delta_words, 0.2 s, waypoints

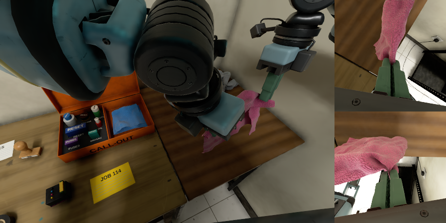R 248 254 278, 0 98 -20, 81 12 57, 3. L 92 255 177, 40 90 17, 67 -16 -72, 3. Base. Head -6 49. Camera 1307, 0 75 66, 100 0 0

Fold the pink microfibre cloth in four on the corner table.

R right 2 down 1 tipright 1 open 1 L left 1 near 2 tipaway 0 open 1 B500500500
